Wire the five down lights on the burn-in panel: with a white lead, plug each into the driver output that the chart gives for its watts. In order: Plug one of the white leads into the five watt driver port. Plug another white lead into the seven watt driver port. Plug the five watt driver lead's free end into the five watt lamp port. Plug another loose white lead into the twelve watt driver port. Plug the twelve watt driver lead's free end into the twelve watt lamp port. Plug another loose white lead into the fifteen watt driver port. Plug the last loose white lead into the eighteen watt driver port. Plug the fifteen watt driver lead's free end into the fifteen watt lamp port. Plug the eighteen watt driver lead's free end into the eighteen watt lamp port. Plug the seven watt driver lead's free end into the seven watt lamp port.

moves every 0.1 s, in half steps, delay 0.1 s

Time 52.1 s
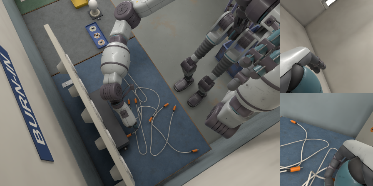C570 R501796318522597508532500405000t523550633i527568636m509555581e492740449 L555595293421528445523596515119t521514652i530370654m506370654e593715301

Rt504519489i504481488m500500498
Rt504515492i504485491m500500497
Rt503512494i502487493m500501497
Rm500501499
R499498498498500501500
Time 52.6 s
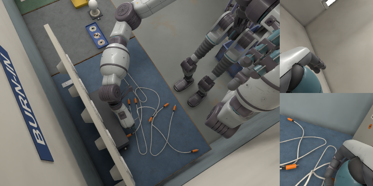C570 R499797318522597507532500405000t523549633i527568636m509556578e492740449 L555595293421527445523596515119t521514652i530370654m506370654e593715301

R495494497497500505500
R489490494496502511500
R485490492496502517500
R486492491495500515500
R488500492
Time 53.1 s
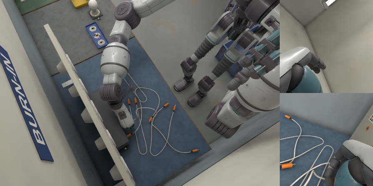C570 R496795316512599503531500405000t523549633i527568636m509557578e491738449 L555595293421527445523596515119t521514652i530370654m506370654e593715301

R492506494500500503500
hold
hold
hold
hold
R497504500
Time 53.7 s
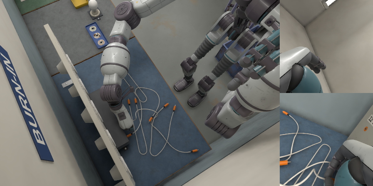C570 R495796315511599503531500405000t523549633i527568636m509557578e491738448 L555595293421527445523596515119t521514652i530370654m506370654e593715301

R493508498500498500500
R493508495
R495506494
R495506494
R496504495
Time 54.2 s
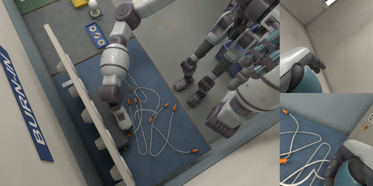C570 R494797314511599504532500405000t523549633i527568636m509557578e492739447 L555595293421527445523596515119t521514652i530370654m506370654e593715301

R497502497t504514492i503486491
Rt504517490i504483489m500499501
Rt504520488i504481487
Rt505522486i505479485
Rt505524484i505477483
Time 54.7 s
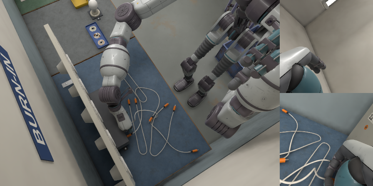C570 R494798314511599503532500405000t523549633i528567636m509555579e492739447 L555595293421527445523596515119t521514652i530370654m506370654e593715301

Rt506526483i506475482
R497500500498500504500t505522486i505478485m500501499
R500498500497500508500t504519489i504482488
R500498500495500518500t503515492i503485491e489488515
R499496498491500526500t503513493i503487492
